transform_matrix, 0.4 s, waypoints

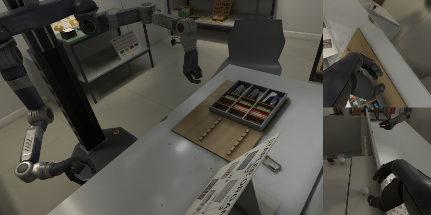R 542 -241 711, 85 23 -47, 0 90 44, 36, tips 15 21 124, 24 72 125, 6 72 125, -10 40 66, -21 39 60. L 624 380 855, 31 40 -86, -14 92 38, 16, tips 15 -32 124, 23 -62 126, 6 -62 126, -10 -40 66, -22 -39 59. Base. Camera 1182 -320 1397, -62 49 -61, 71 69 -16
right matrix: -0.524 -0.002 0.852 0.542 0.374 0.898 0.232 -0.241 -0.766 0.440 -0.469 0.711; gripper: 0.036; thumb: 0.015 0.021 0.124; index: 0.024 0.072 0.125; middle: 0.006 0.072 0.125; ring: -0.010 0.040 0.066; little: -0.021 0.039 0.060
left matrix: -0.939 -0.140 0.313 0.624 -0.002 0.915 0.403 0.380 -0.343 0.378 -0.860 0.855; gripper: 0.016; thumb: 0.015 -0.032 0.124; index: 0.023 -0.062 0.126; middle: 0.006 -0.062 0.126; ring: -0.010 -0.040 0.066; little: -0.022 -0.039 0.059
base: 0.000 0.000 0.000

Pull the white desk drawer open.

right matrix: -0.527 -0.010 0.850 0.598 0.369 0.898 0.240 -0.226 -0.765 0.440 -0.470 0.685; gripper: 0.035; thumb: 0.015 0.022 0.124; middle: 0.006 0.071 0.125
left thumb: 0.015 -0.031 0.125
